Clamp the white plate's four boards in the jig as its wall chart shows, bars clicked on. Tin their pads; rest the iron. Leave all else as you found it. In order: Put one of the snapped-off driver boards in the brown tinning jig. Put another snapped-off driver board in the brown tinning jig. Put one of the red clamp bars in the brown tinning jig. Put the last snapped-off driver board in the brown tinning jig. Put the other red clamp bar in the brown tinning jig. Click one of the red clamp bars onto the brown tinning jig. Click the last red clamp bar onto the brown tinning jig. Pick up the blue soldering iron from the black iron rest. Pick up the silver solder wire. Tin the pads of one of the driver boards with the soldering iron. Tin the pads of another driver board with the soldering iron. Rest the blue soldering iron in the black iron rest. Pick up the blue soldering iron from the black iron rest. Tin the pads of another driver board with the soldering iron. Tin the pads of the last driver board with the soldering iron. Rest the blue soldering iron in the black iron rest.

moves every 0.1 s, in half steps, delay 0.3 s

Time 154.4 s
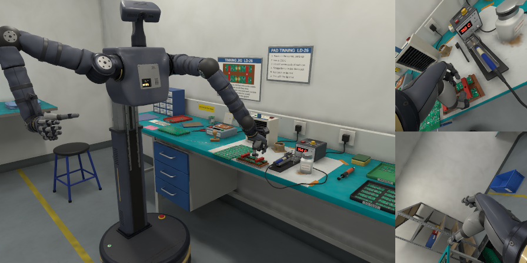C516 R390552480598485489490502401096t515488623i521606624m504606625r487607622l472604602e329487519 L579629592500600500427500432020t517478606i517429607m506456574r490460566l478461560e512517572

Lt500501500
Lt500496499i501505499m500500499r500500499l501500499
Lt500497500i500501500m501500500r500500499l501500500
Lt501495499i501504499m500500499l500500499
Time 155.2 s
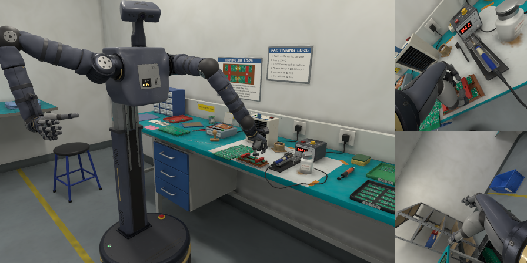C516 R390552480598485489490502401096t515488623i521606624m504606625r487607622l472604602e329487519 L579629592500600500427500432012t517473606i518435607m506456573r490460565l479460559e512517572

L500522500
L500516500
L499516502
L499522502t501501501
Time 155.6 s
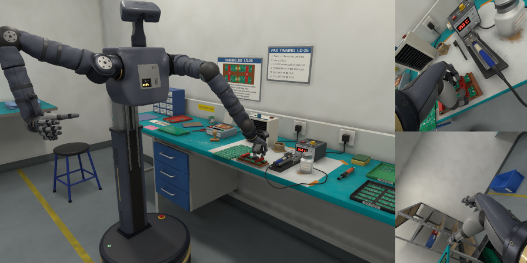C516 R390552480598485489490502401096t515488623i521606624m504606625r487607622l472604602e329487519 L579633592500600501427500432014t517473606i517432608m506456575r490460566l479461560e512521573

L499524502e506514505
L499524502e506512505
Lt501501502
Li499500502
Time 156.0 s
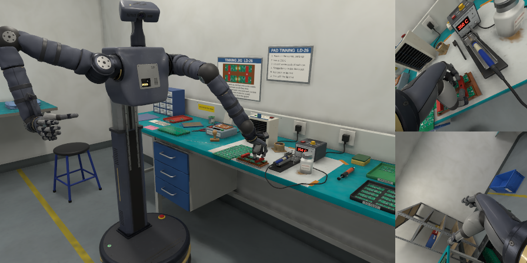C516 R389552480598485489490502401096t515488623i521606624m504606625r487607622l472604602e329487519 L579634592501600500427501432013t517473605i518433606m506456575r490460566l479461560e512523573

Lt501502503i499500503
hold
Lt502502503
Li499499503
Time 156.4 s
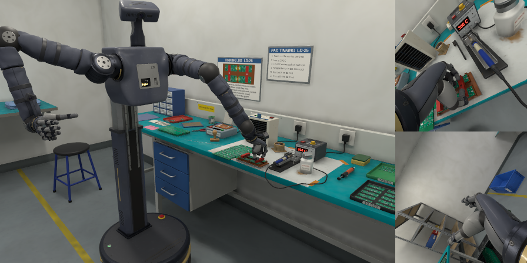C516 R389552480598485489490502401096t515488623i521606624m504606625r487607622l472604602e329487519 L579634592501600500427501432014t516473605i517433606m506456575r490460566l479461560e513523573

hold
Lt502502503i499498503
hold
hold
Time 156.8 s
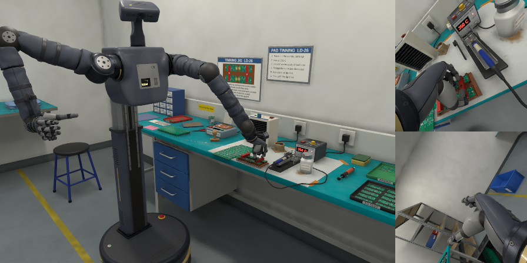C516 R389552480598485489490502401096t515488623i521606624m504606625r487607622l472604602e329487519 L579634592501600500427501432014t516474606i517433607m506456575r490460566l479461560e513522574

Lt503502503
Li499497503
hold
Li499497504
